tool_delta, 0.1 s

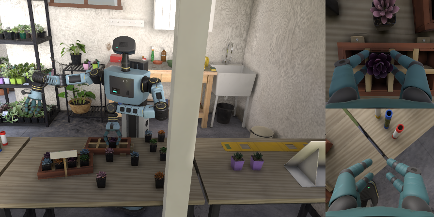R -807 675 1460, -22 93 -30, -81 0 58, 30, tips 19 -23 131, 19 23 131, -19 23 131, -19 -23 131. L -276 824 1364, 2 95 -32, -100 0 -8, 42, tips 19 28 131, 19 -29 131, -19 -29 131, -19 29 131. Base. Camera 886, 2 39 92, 100 -5 0

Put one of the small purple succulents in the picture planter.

R500500500500500500499t500500500i500500500m500499500r500501500 L499500501500500500495t500501500i500501500m500501500r500501500 B500500500
